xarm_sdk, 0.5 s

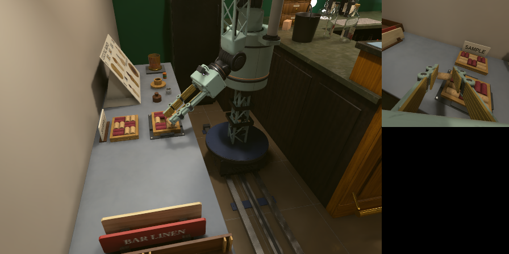R 555 556 106, 80 25 -55, 29 -96 -2, 45. Base. Camera 640 1371 625, -16 -80 -58, -98 20 -1
arm.set_servo_cartesian([555.0, 555.6, 106.1, -177.8, -56.7, 15.1])
arm.set_gripper_position(218)
base.move(0.0, 0.0, 0.0)

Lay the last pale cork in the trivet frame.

arm.set_servo_cartesian([581.0, 469.8, 93.5, -180.6, -57.1, -0.5])
arm.set_gripper_position(190)
base.move(0.0, -0.1, 0.0)
